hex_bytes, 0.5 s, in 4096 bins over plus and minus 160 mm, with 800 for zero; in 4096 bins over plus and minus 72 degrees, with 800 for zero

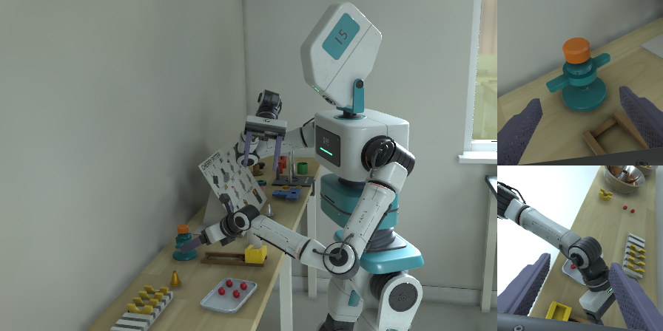R 19 410 1528, -15 64 -76, -98 -19 4, 78. L -192 673 1558, -64 53 56, 66 1 75, 103. Base. Camera 739, -1 26 97, 100 4 0

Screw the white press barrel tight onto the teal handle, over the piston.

3747808B98C25E06CD63B7C48368847FF8357FA31E800800800
